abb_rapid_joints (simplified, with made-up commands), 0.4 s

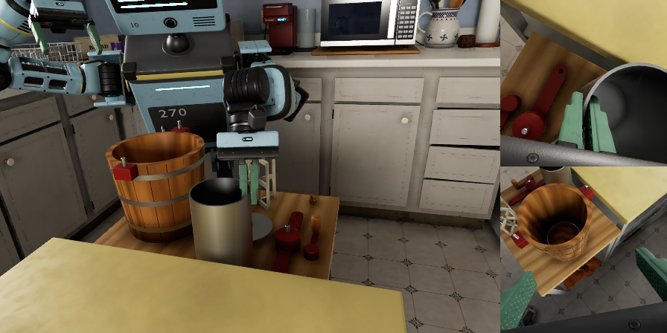R joints 144 55 -48 119 -77 102 30, 439 -220 414, 55 33 -77, 63 -77 11, 110. L joints 119 11 -53 49 -130 85 22, 783 155 158, 44 -6 -89, -12 -99 1, 5. Torso joints 243. Base. Camera 1367 116 477, -91 7 -40, 10 99 -5
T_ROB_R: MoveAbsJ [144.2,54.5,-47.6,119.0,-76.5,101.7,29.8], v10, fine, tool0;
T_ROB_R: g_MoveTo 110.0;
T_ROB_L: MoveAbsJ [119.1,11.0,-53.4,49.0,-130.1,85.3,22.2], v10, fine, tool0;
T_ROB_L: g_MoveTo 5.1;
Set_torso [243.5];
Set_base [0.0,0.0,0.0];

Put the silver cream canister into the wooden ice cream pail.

T_ROB_L: MoveAbsJ [126.9,10.0,-51.9,46.4,-126.5,90.6,18.5], v300, fine, tool0;
T_ROB_L: g_MoveTo 0.0;
Set_base [0.0,0.2,0.0];
